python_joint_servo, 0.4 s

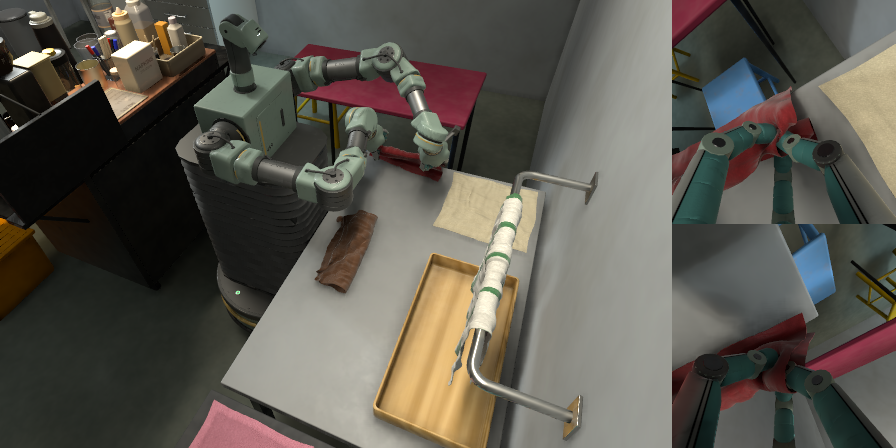R joints 89 5 -87 109 -118 69 150, 373 194 851, 0 59 -81, -46 72 52, 14, tips 0 -15 144, -11 -5 140, -16 9 143. L joints 110 8 -126 72 -120 118 13, 580 193 850, 0 58 -81, 100 -3 -2, 6, tips 0 -1 146, 13 -9 146, -13 -9 146. Torso joints 206. Base. Camera 779 -950 1769, -31 61 -73, 91 41 -4
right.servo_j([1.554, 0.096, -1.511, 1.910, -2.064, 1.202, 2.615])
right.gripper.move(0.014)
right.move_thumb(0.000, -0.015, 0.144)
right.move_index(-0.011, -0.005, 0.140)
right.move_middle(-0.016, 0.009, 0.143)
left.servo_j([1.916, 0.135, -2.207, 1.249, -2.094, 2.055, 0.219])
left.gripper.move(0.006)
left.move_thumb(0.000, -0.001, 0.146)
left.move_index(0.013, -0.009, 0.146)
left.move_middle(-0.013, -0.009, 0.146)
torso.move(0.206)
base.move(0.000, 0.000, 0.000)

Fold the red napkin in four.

right.servo_j([1.585, 0.079, -1.487, 1.891, -2.032, 1.222, 2.604])
right.gripper.move(0.012)
right.move_thumb(0.000, -0.013, 0.143)
right.move_index(-0.011, -0.006, 0.139)
right.move_middle(-0.015, 0.008, 0.143)
left.servo_j([1.951, 0.143, -2.214, 1.252, -2.083, 2.069, 0.187])
left.gripper.move(0.000)
left.move_thumb(0.000, -0.010, 0.141)
left.move_index(0.002, -0.001, 0.140)
left.move_middle(-0.002, -0.002, 0.140)
